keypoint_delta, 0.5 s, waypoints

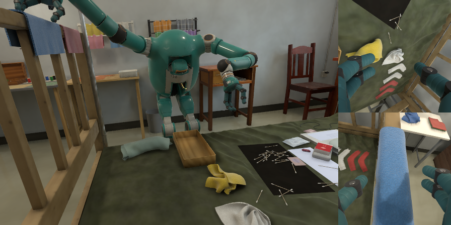R -428 -134 702, -5 63 -77, -94 -29 -17, 83, tips 0 -51 146, 12 49 146, -12 50 147. L 315 283 886, 13 74 -66, 47 -63 -62, 59, tips 0 39 146, 12 -37 147, -12 -38 147. Base. Camera 597, -2 32 95, 100 6 0

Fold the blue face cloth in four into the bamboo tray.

R497537489506500500497500498t500500500i500500500m500500500 L500500500502497497498503503t500500500i500500500m500500500
